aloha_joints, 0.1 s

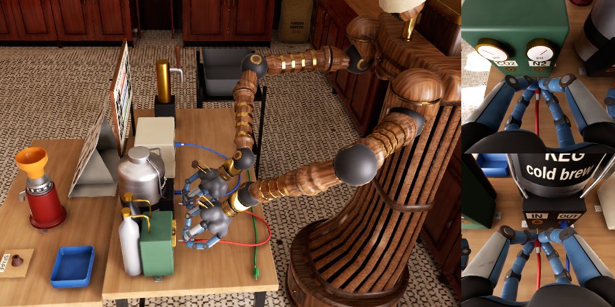R joints -1 91 -117 84 43 -68 -118, 813 172 72, 72 0 -69, -49 -71 -51, 16, tips 0 -17 175, 14 0 173, 4 19 176, -19 -4 176. L joints 52 104 -131 108 21 -37 -118, 815 359 73, 73 0 -68, 48 -71 52, 13, tips 0 14 175, 10 0 173, 5 -19 177, -17 4 177. Torso joints 290. Base. Camera 813 1415 1216, -10 -80 -59, -99 10 4
[0.901, 1.810, -2.278, 1.889, 0.362, -0.643, -2.060, 0.07, 0.000, 0.014, 0.175, 0.010, 0.000, 0.173, 0.005, -0.019, 0.177, -0.017, 0.004, 0.177, -0.024, 1.587, -2.048, 1.471, 0.744, -1.187, -2.058, 0.08, 0.000, -0.017, 0.175, 0.014, 0.000, 0.173, 0.004, 0.019, 0.176, -0.019, -0.004, 0.176, 0.290, 0.000, 0.000, 0.000]

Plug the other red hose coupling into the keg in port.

[0.892, 1.809, -2.279, 1.880, 0.372, -0.646, -2.058, 0.00, 0.000, 0.013, 0.175, 0.008, 0.000, 0.172, 0.000, -0.011, 0.173, -0.009, 0.000, 0.173, -0.036, 1.582, -2.044, 1.446, 0.754, -1.193, -2.062, 0.01, 0.000, -0.016, 0.175, 0.014, 0.000, 0.173, 0.000, 0.013, 0.173, -0.013, 0.000, 0.173, 0.290, 0.000, 0.000, 0.000]
